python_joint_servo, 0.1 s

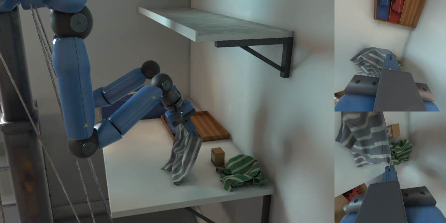R joints -16 -6 129 -10 -93 -73, 469 -148 192, 51 -4 -86, 86 -7 51, 2. L joints -26 0 122 -11 -93 108, 486 66 192, 51 -4 -86, 86 -7 51, 2. Torso joints 746. Base. Camera 38 -1222 709, 28 90 -35, 95 -30 -1
right.servo_j([-0.276, -0.111, 2.244, -0.183, -1.621, -1.275])
right.gripper.move(0.002)
left.servo_j([-0.451, -0.006, 2.133, -0.190, -1.619, 1.885])
left.gripper.move(0.002)
torso.move(0.746)
base.move(0.000, 0.000, 0.000)

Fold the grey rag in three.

right.servo_j([-0.283, -0.114, 2.254, -0.189, -1.613, -1.268])
right.gripper.move(0.000)
left.servo_j([-0.447, -0.015, 2.148, -0.192, -1.609, 1.883])
left.gripper.move(0.000)
